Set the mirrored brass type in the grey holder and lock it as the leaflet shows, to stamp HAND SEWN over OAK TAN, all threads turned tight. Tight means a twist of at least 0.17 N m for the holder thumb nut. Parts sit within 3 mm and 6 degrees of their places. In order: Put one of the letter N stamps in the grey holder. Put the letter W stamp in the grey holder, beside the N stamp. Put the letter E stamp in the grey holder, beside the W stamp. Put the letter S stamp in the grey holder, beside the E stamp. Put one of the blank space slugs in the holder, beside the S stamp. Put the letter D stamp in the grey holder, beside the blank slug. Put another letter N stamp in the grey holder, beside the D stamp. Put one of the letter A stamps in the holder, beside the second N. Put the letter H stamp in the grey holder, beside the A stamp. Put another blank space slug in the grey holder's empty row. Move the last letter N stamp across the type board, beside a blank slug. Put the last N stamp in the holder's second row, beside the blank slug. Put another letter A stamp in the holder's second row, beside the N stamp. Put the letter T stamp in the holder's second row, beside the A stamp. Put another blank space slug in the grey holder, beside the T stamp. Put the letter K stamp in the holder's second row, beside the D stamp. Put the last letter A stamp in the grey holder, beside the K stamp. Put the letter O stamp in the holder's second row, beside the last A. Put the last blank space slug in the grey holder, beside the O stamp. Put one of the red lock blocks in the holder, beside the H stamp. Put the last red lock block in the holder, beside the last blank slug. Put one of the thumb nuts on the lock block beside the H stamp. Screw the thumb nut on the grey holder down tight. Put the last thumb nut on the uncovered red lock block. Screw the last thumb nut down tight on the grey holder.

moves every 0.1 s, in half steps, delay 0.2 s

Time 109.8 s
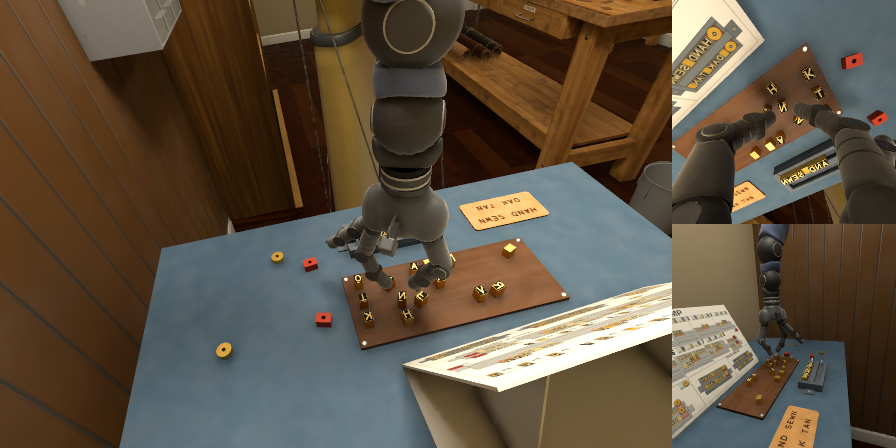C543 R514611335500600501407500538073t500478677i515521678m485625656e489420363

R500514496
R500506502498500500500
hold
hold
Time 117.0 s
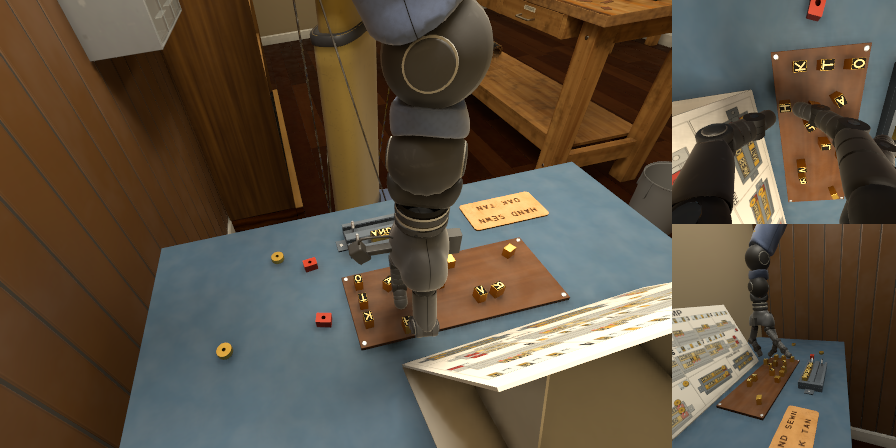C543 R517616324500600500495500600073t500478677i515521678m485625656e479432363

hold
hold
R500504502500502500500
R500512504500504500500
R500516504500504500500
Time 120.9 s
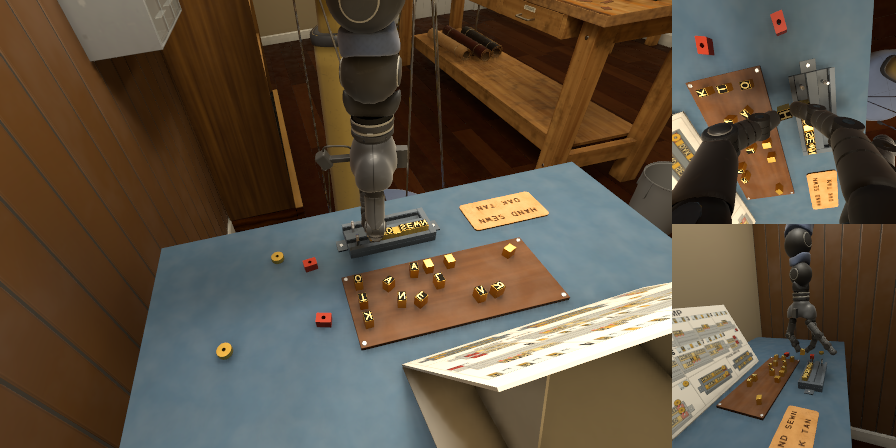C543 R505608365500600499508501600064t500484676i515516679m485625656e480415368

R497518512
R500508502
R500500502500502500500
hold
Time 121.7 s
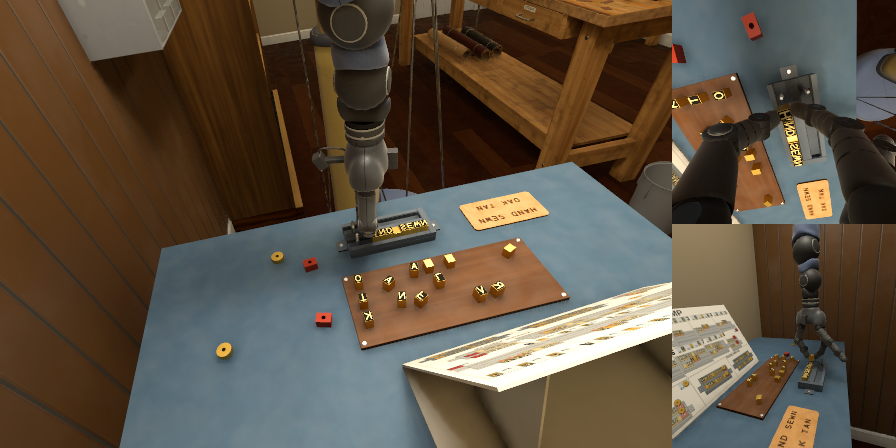C543 R503614371500600500509500600064t500484676i515516679m485625656e479420367

R500516504500508500500
R500512502
R500508500498500500500
R500504502
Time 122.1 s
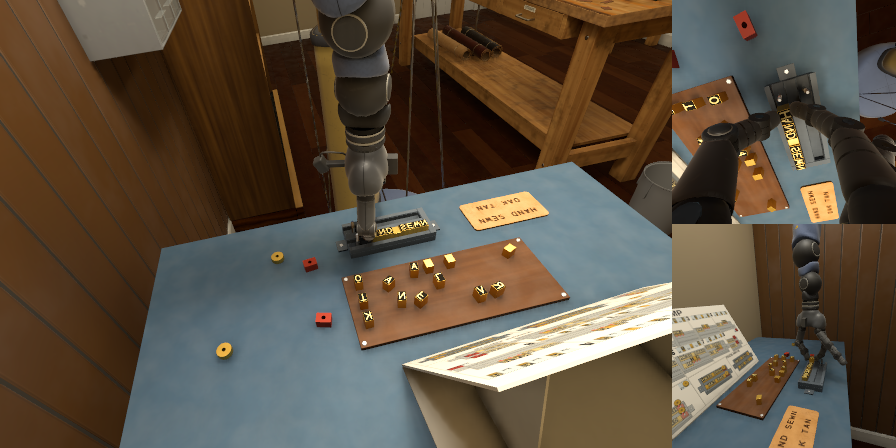C543 R503617371500600501514500599064t500484676i515516679m485625656e479423366

R502502504
R502502504
R502502502
R502502502
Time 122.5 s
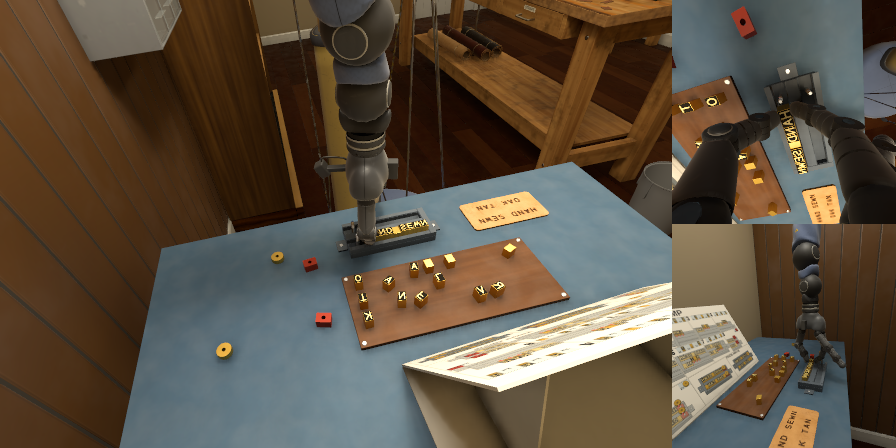C543 R504618371500600500514500599064t500484676i515516679m485625656e478425365

hold
hold
hold
Rt500489500i500504500
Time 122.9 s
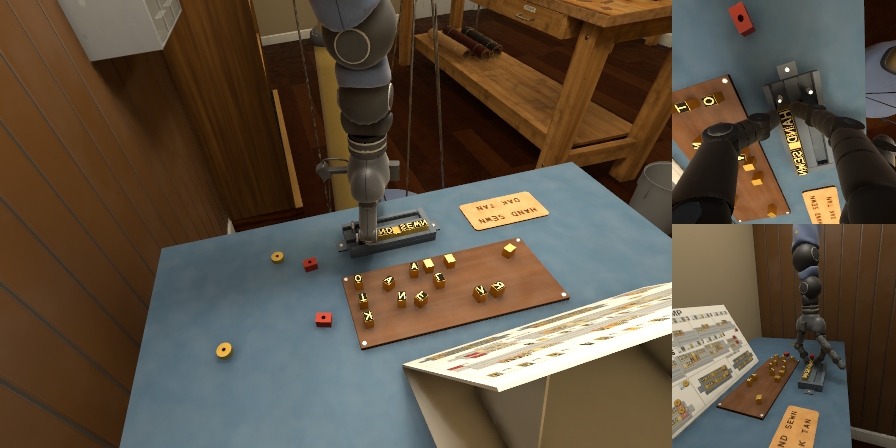C543 R504619371500600500514500599064t500484676i515516679m485625656e478426365

Rt500485499i500505500
Rt500486498i500507500
Rt500494500i500504500
Rt500504501i500501500
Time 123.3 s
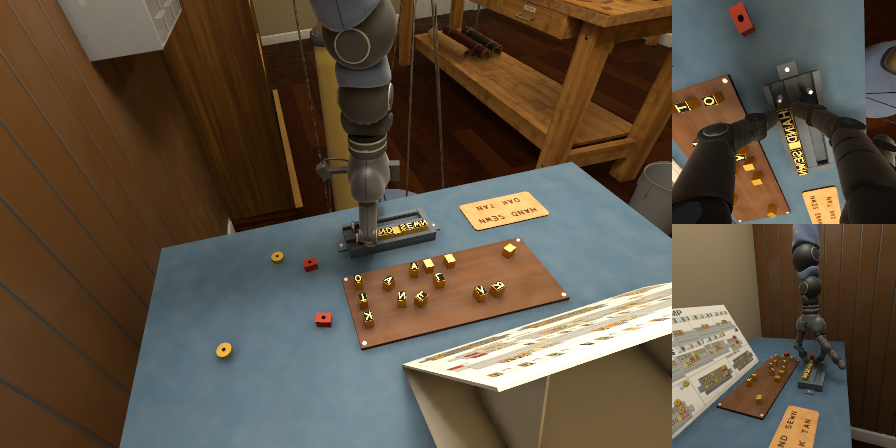C543 R504619371500600500514500599072t500477676i515518678m485625656e478426365

Rt500507502i500499500
Rt500507501
hold
hold
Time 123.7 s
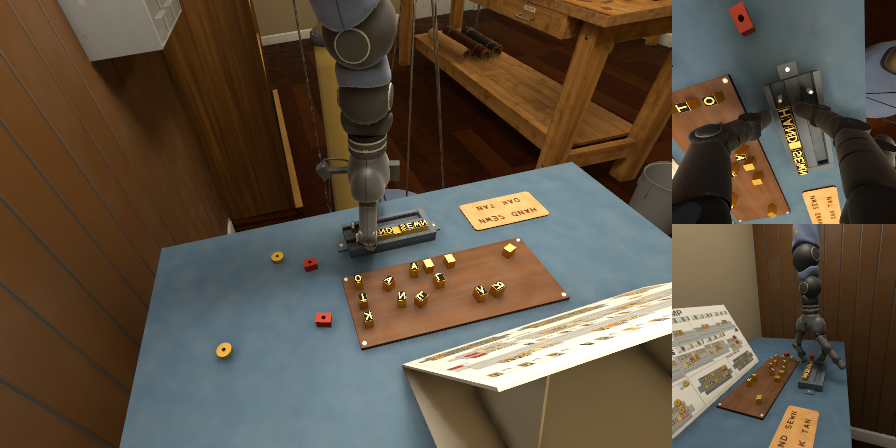C543 R504619371500600500514500599077t500474676i515522678m485625656e478426365

hold
R500482502
R502468502
R514458498
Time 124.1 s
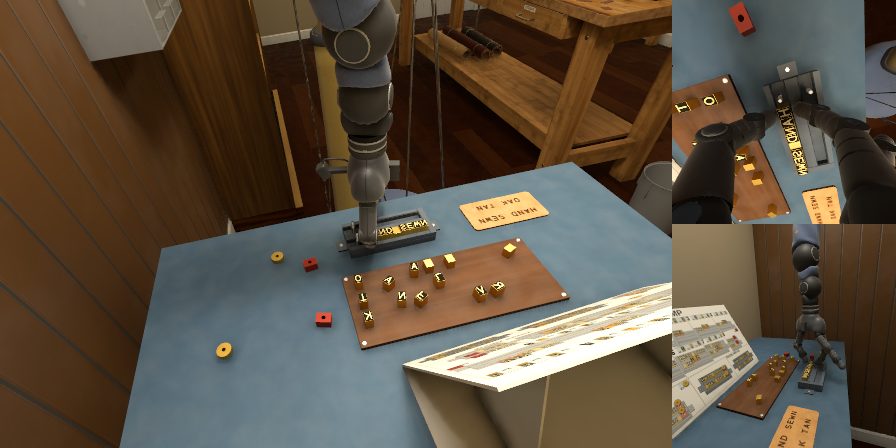C543 R504619371500600500514500599073t500478677i515521678m485625656e478426365

R532458488500502500500
R553472478
R576486469500502500500
R589494462500504500500
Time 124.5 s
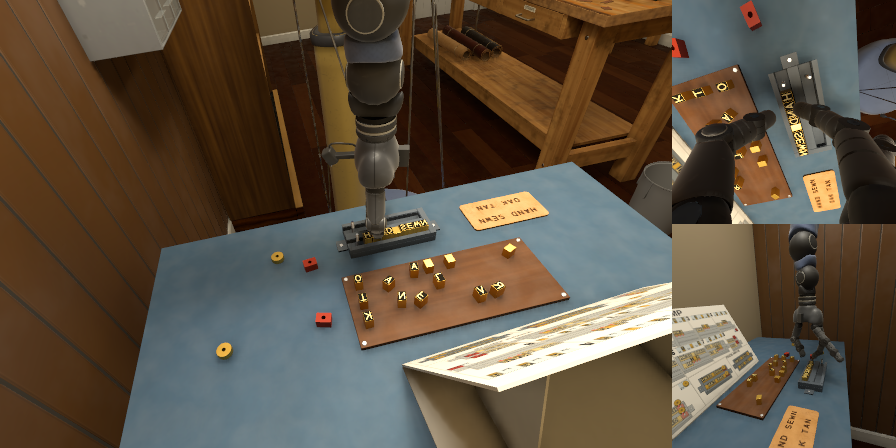C543 R509611369500600500515500599073t500478677i515521678m485625656e479419367

R593498461
R587500462500502500500
R580504467500502500500
R561514477
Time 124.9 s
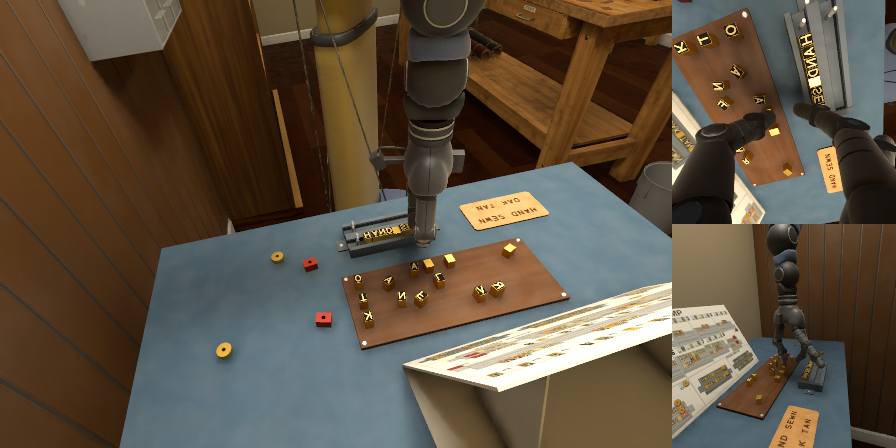C543 R528610360500600500517500599073t500478677i515521678m485625656e479425365

R538524486498502500500
R519522494
R506516501
R500506502
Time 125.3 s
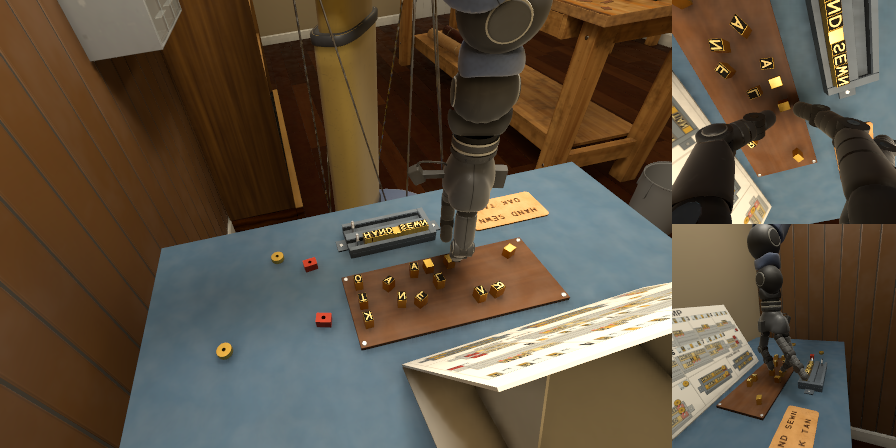C543 R540615355500600500518500598073t500478677i515521678m485625656e478437363

hold
R500498502
hold
hold
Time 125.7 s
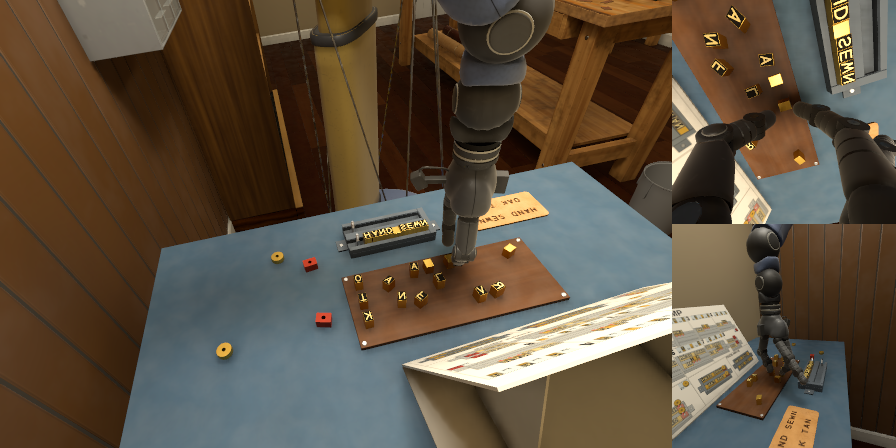C543 R540616355500600500518500598073t500478677i515521678m485625656e478440363

hold
R496504503
R493510505
R496516503
R498518502500500500500
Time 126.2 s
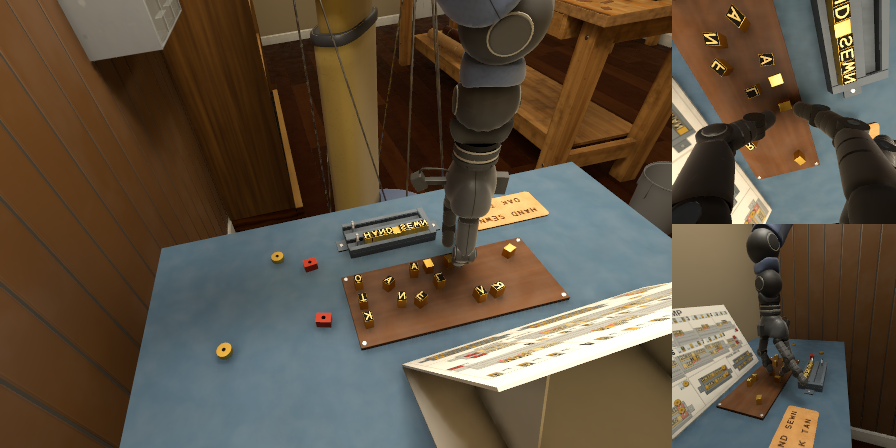C543 R540617355500600500518500598073t500478677i515521678m485625656e478441362

R500516502
R500510502
R500504502
hold
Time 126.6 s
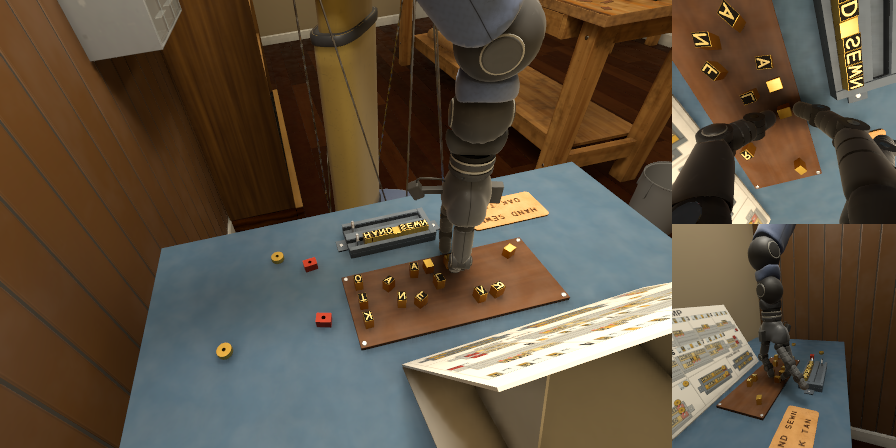C543 R540621355500600500518500598073t500478677i515521678m485625656e477445362

hold
Rt500506500i500494500
hold
hold
Rt500503500i500496499
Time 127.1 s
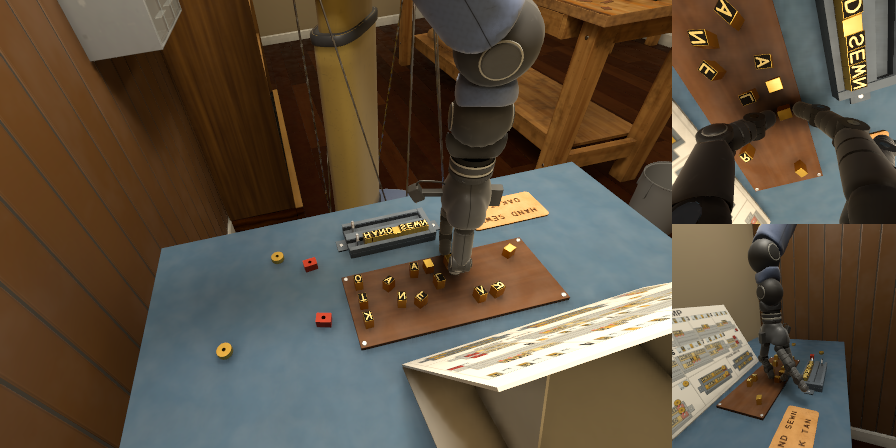C543 R540622355500600500518500598071t500479677i515520679m485625656e477446362

R500498504t500504499i500494498
Rt500505499i500492497
Rt500506499i500490497
Rt500507498i500489496
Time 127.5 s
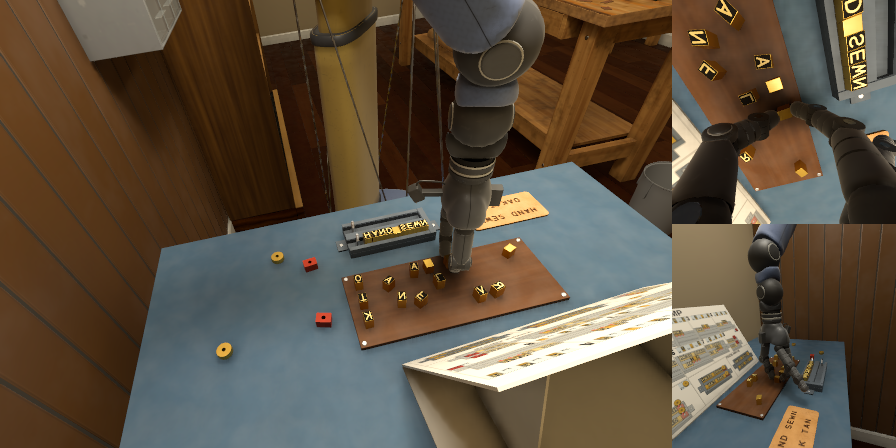C543 R540622355500600500518500598066t500483677i515517679m485625656e477446362

Ri500487496
Rt500507497i500486495
hold
hold
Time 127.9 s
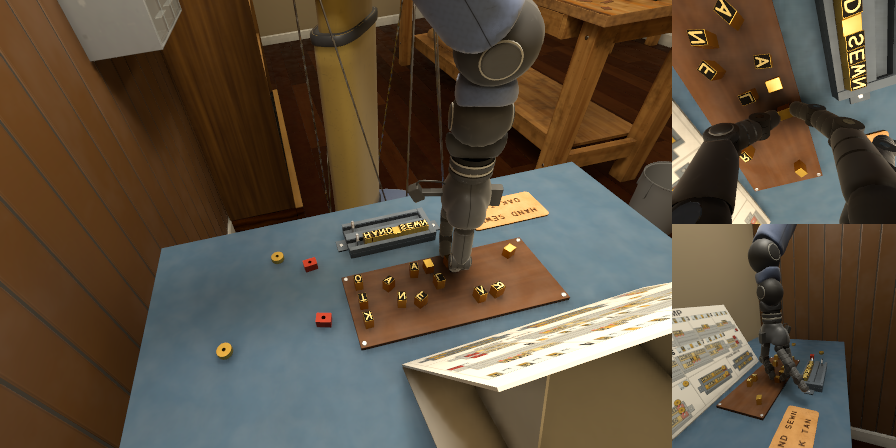C543 R540622355500600500518500598064t500484677i515516679m485625656e477446362

R498484502
R498468502
R500450504
R497442510
R484446532500502500500
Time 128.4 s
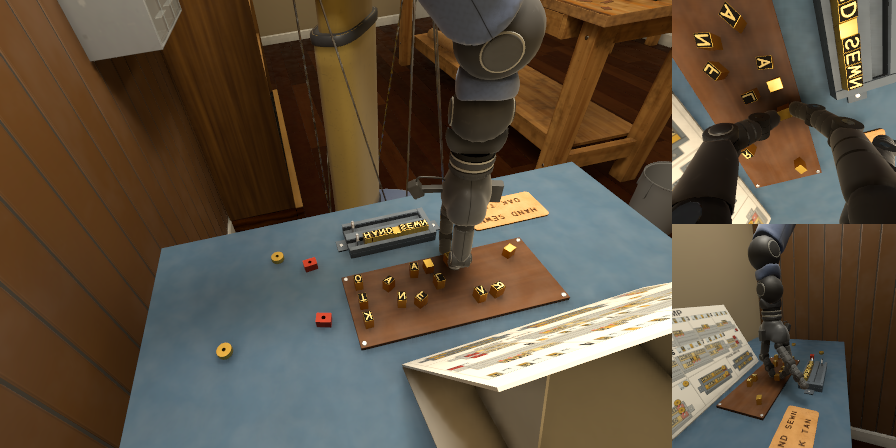C543 R539619355500600500518500598064t500483677i515515679m485625656e477443362

R471462561500504500500
R460478582500506500500
R457490590502508500500
R459498586502508500500
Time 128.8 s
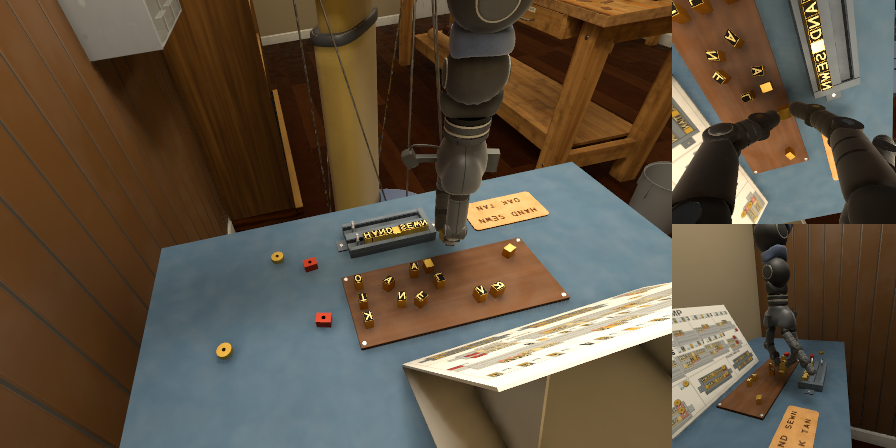C543 R537609362500600499520501598064t500483677i515515679m485625656e478430364

R465504576500506500500
R473512557500504500500
R481520540
R489522521
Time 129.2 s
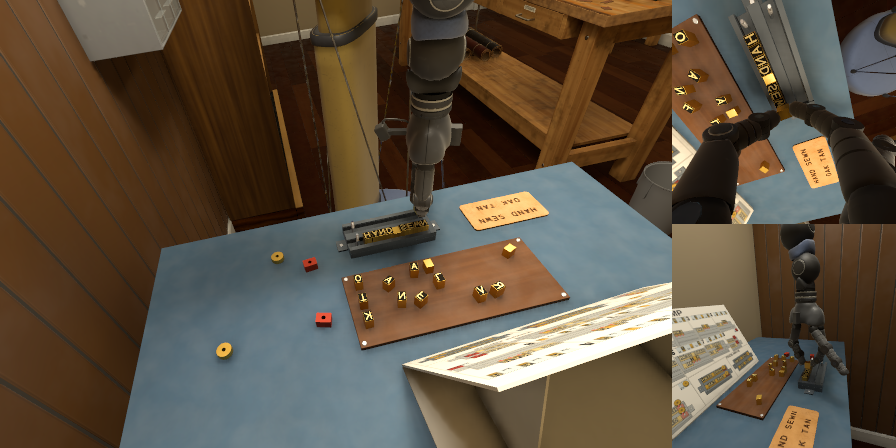C543 R528609380500600499525501597064t500483677i515515679m485625656e478426365

R495516507502500500500
R498508504
hold
hold
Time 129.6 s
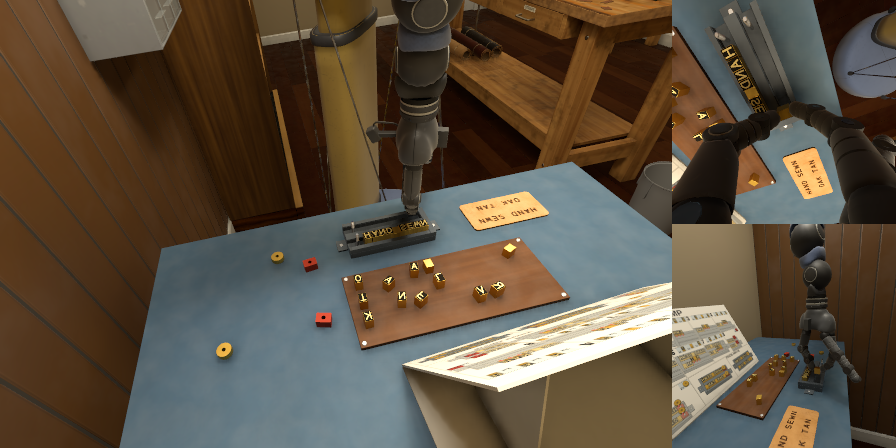C543 R526614385500600500526500597064t500483677i515515679m485625656e478431364

R500496502
hold
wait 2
R509506505498498500500
R521516509498496500500
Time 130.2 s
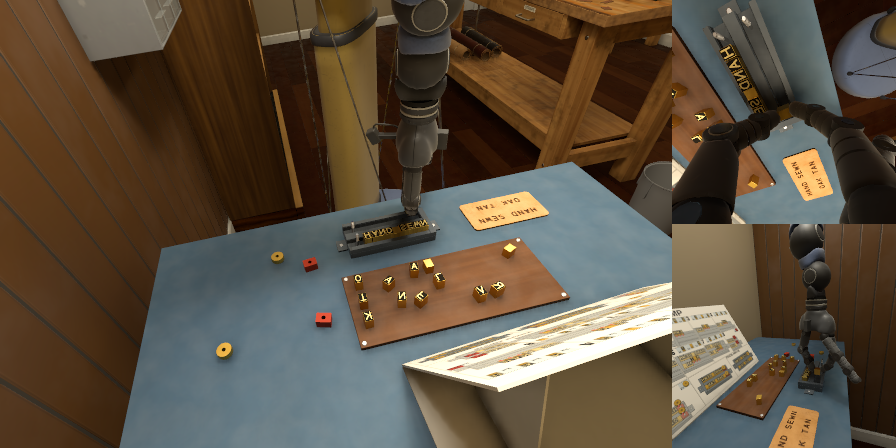C543 R526614385500600500526500597064t500483677i515515679m485625656e478431364

R519518508500496500500
R510514503
R504506502
Rt500500499i500499499
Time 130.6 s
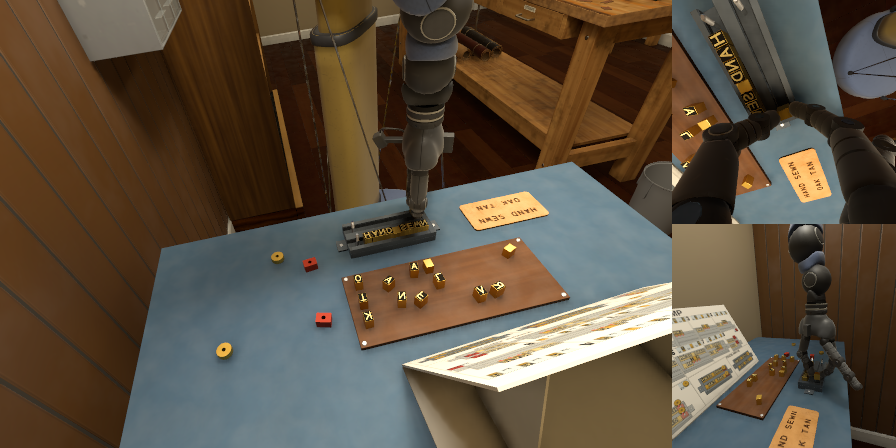C543 R529617386500600500524500597064t500483677i515515679m485625656e477436363

R502500502i500498499
R502504502i500496498
R502504500t500501500i500493497
R502502502i500491496
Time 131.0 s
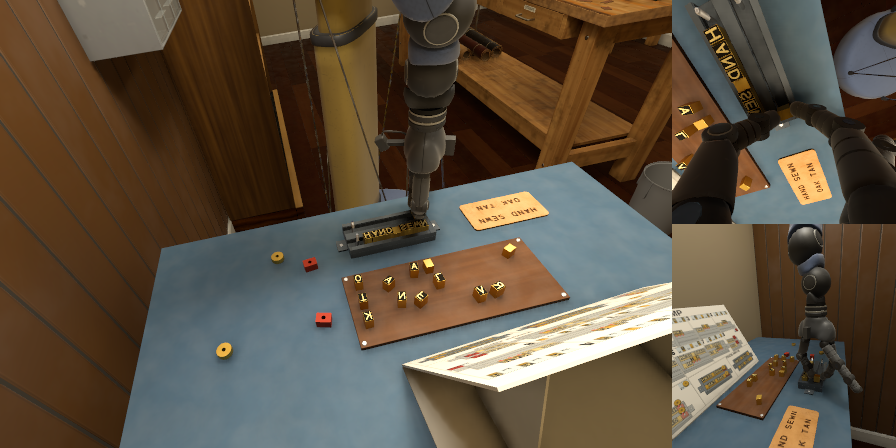C543 R529618386500600500523500597065t500483676i515517679m485625656e477438363

Rt500502501i500490495
Rt500503501i500488495
Rt500504501i500487496
Ri500487496
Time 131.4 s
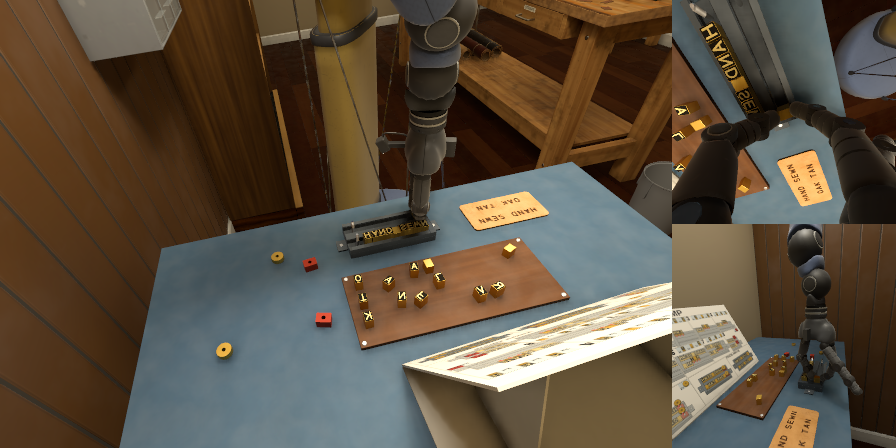C543 R530619386500600500524500597065t500483677i515516678m485625656e477439363

Rt500493500i500494497
Rt500487498i500498496
Rt500490496i500504497
Rt500489497i500508498
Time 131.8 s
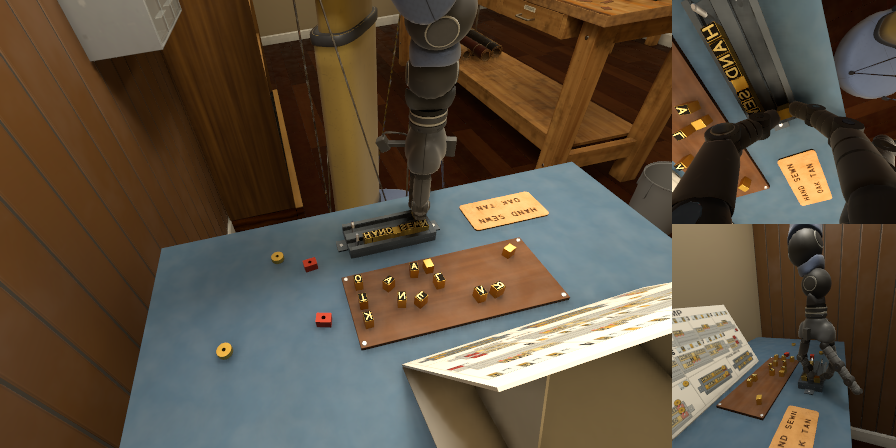C543 R530619386500600500524500597065t500483678i515515678m485625656e477439363

R500498496t500483500i500511500
Rt500480505i500506502
Rt500482507i500500502
Rt500488507i500496502
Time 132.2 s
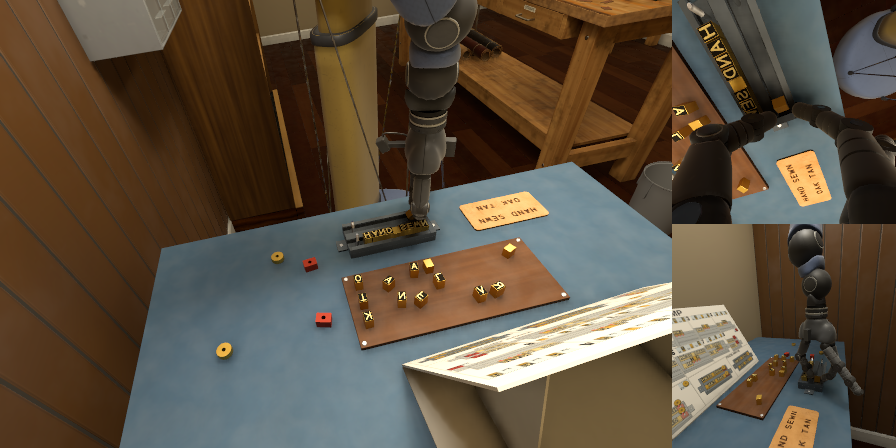C543 R530620387500600500523500597072t500479672i515521675m485625656e477440363

hold
hold
Rt500488504i500498500
hold
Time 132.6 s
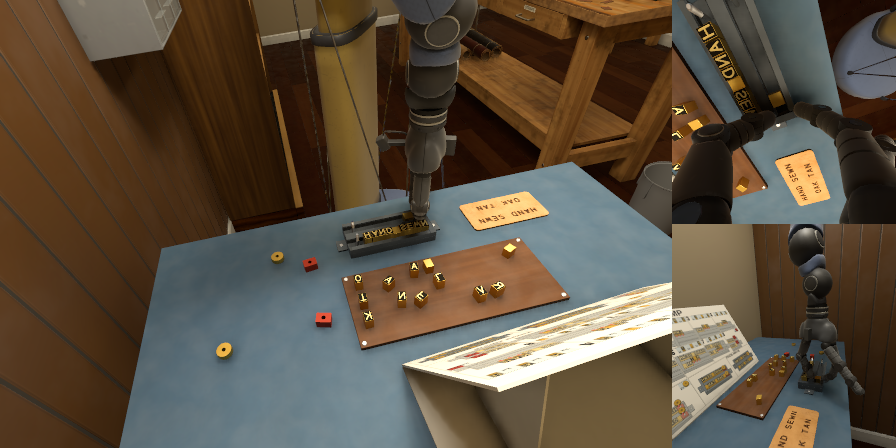C543 R530619387500600500523500597073t500478675i515521678m485625656e477440363

hold
R500496496
R500490496
R500478496
R499464492
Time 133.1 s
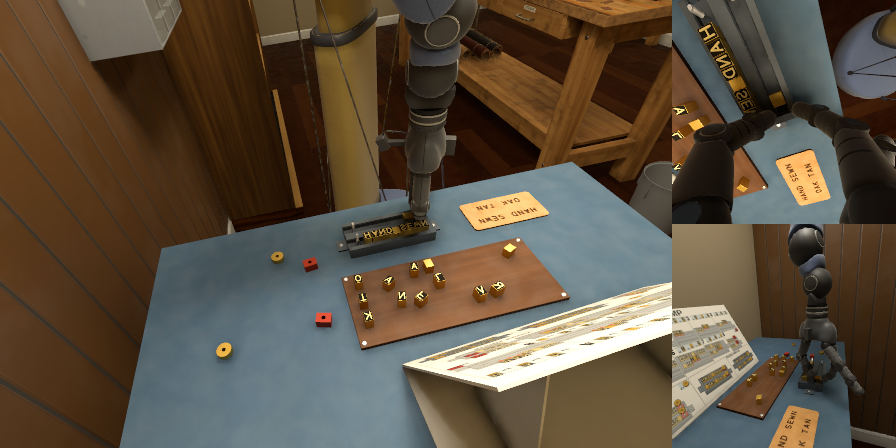C543 R530619387500600500523500597072t500478676i515519678m485625656e477439363

R497460477498502500500t500489504
R490466465500506500500
R481476441500508500500i500501500
R475486422500510500500
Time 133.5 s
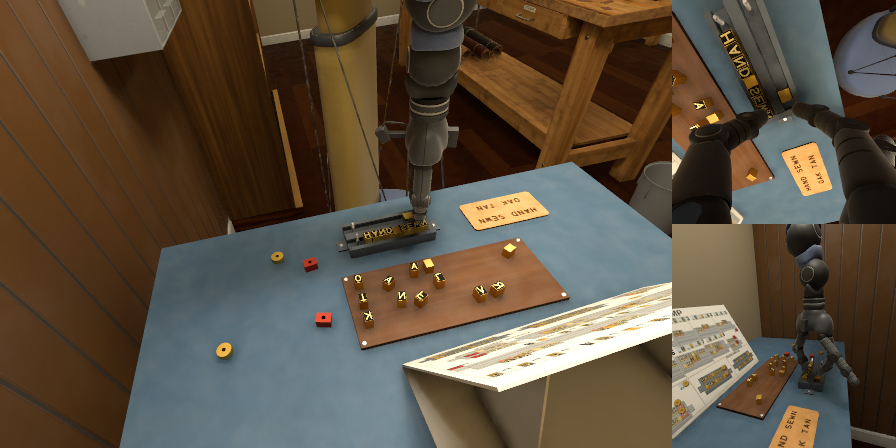C543 R529612383500600500525500597084t500466679i515519678m485625656e478432364

R473494408500512500500
R472496400500512500500
R470496398500512500500
R469498402498514500500
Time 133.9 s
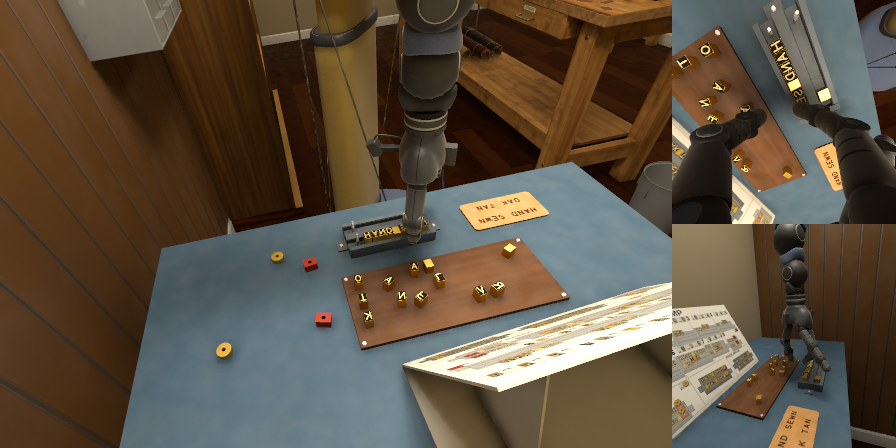C543 R524610365499600500533500595085t500465680i515520678m485625656e478425365

R473500408498512500500
R475504420498510500500
R481512439498508500500
R485520458498506500500
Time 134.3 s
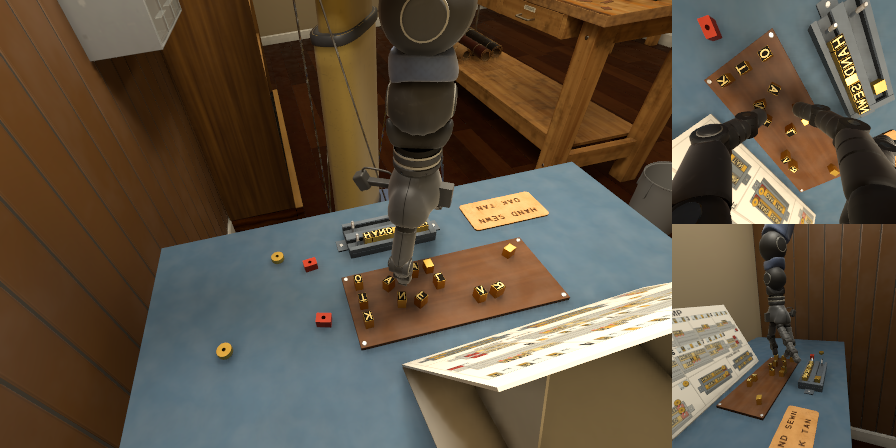C543 R518611344500600501541500591085t500465680i515520678m485625656e478423366

R492520479
R497514494
R500506504
R500500504
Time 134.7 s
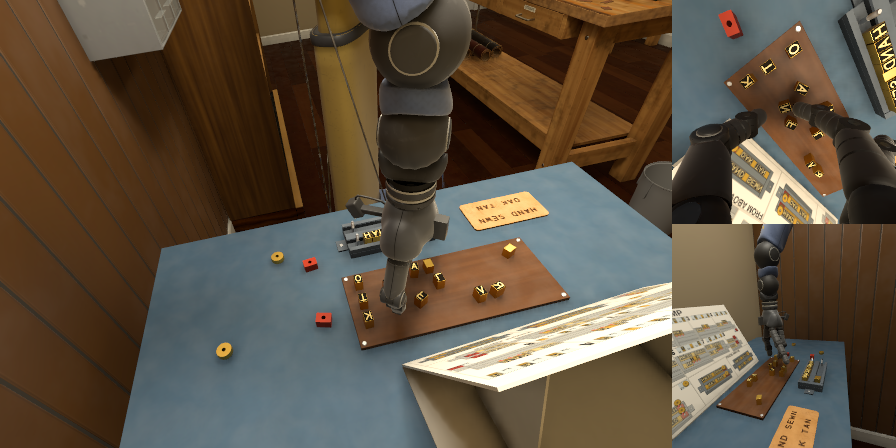C543 R515615335500600500544500590085t500465680i515520678m485625656e477428365

hold
R500498502
hold
hold
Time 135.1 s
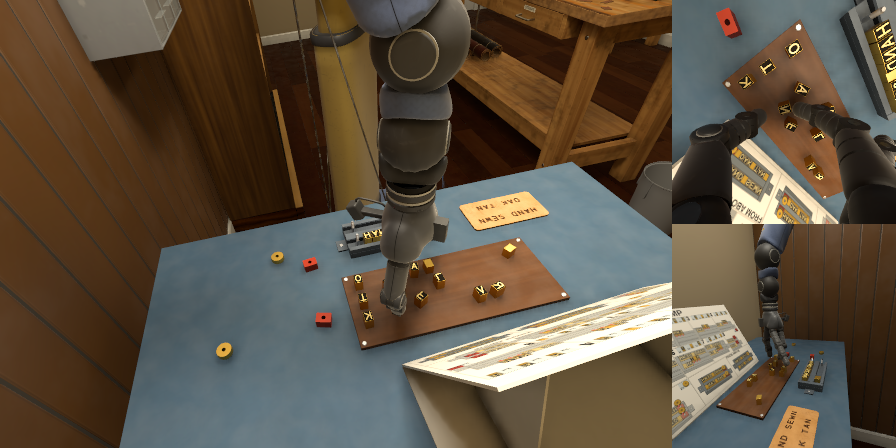C543 R515616335500600500544500590085t500465680i515520678m485625656e477429365

hold
Rt500507499
Rt500511497
Rt500511497
Rt500507497
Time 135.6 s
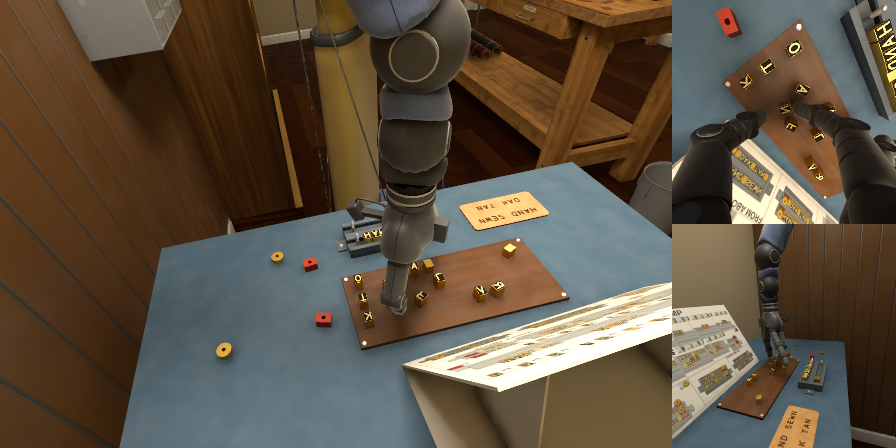C543 R515616335500600500544500590082t500468680i515520678m485625656e477430365

hold
Rt500502499
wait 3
R502504502500502500500
R502510502
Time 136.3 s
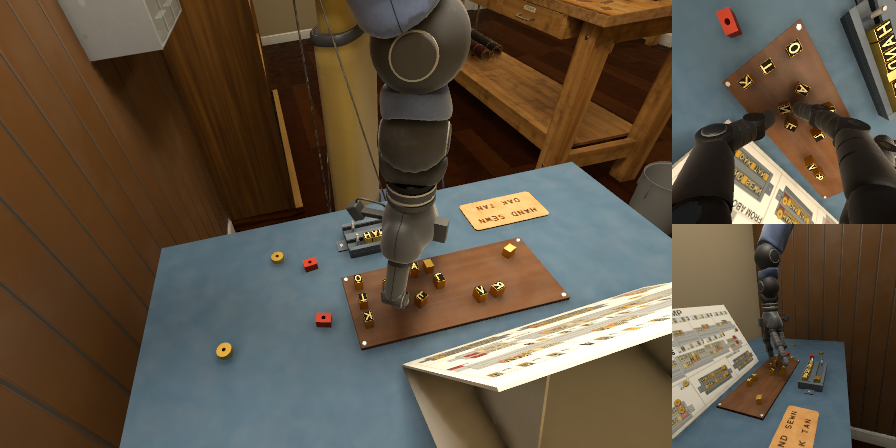C543 R515616335500600500544500590073t500478676i515520678m485625656e477430365

R502516502
R500518502
R500516502
R500510504
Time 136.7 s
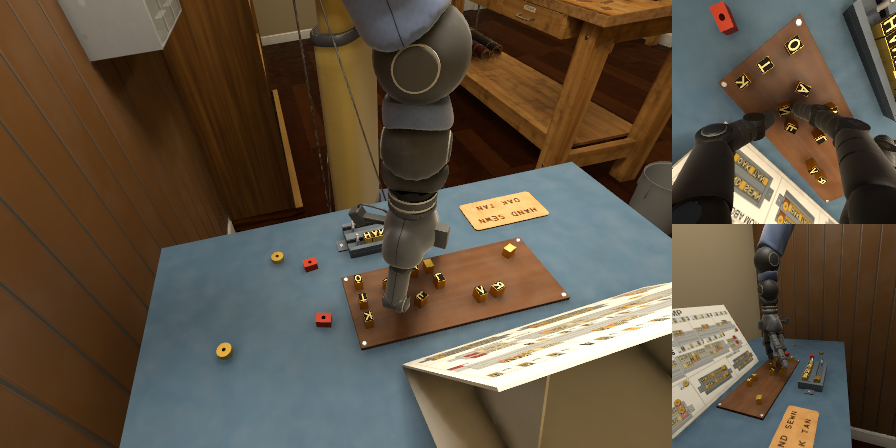C543 R516619335500600500545500589072t500478676i515520678m485625656e477432364

R500502504
R498500502
hold
hold
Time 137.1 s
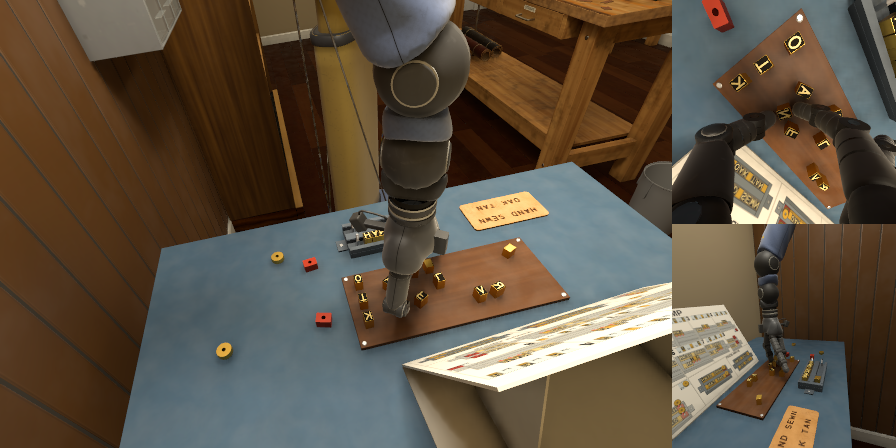C543 R516622335500600500545500589072t500478676i515520678m485625656e477435364

hold
Rt500506500i500494500
R500496504
hold
Rt500503500i500497500
Rt500505500i500495500
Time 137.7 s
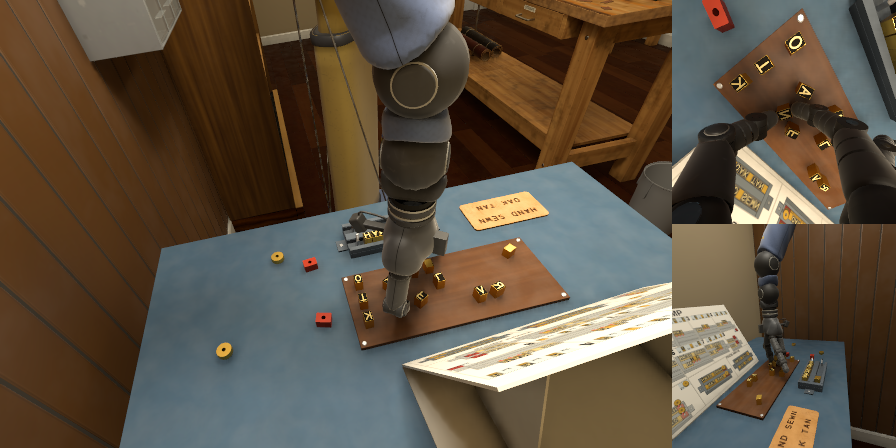C543 R516622335500600500545500589067t500482677i515517678m485625656e477436364

Rt500506499i500493499
Rt500507499i500491499
R500498502t500508497i500490497
Ri500488496
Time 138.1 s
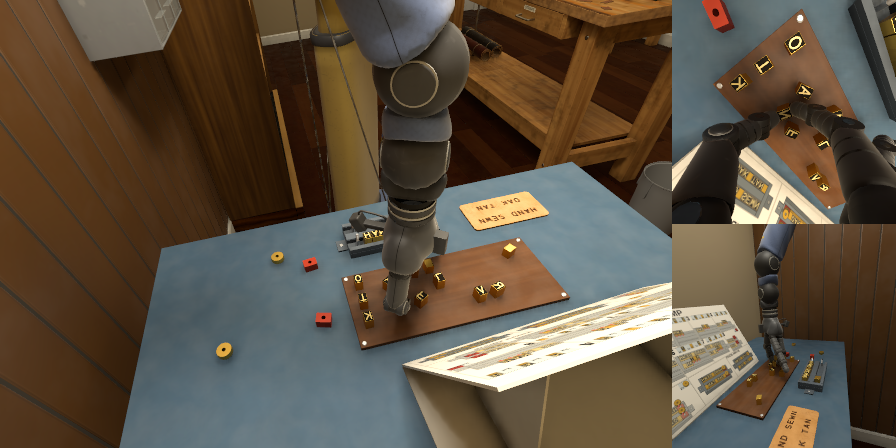C543 R516622335500600500545500589065t500483678i515516679m485625656e477435364

Rt500508495i500487494
hold
hold
R500484502
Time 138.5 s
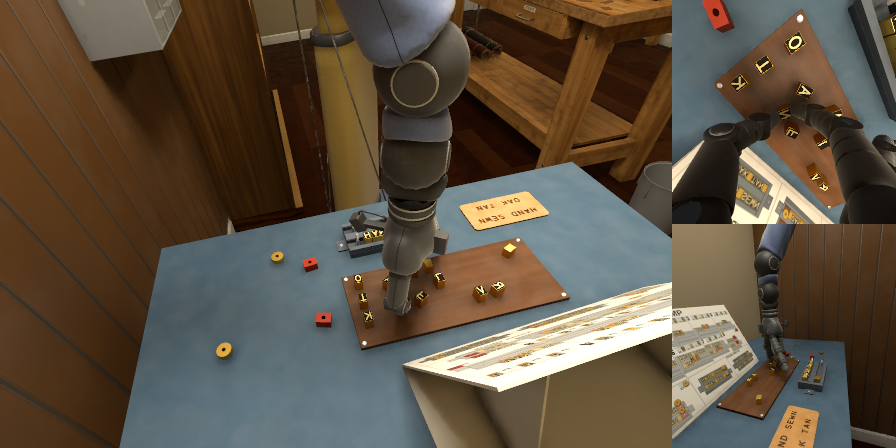C543 R516622335500600500545500589064t500484677i515516679m485625656e477436364

R500468504
R500452504
R499446510
R504446531500496500500
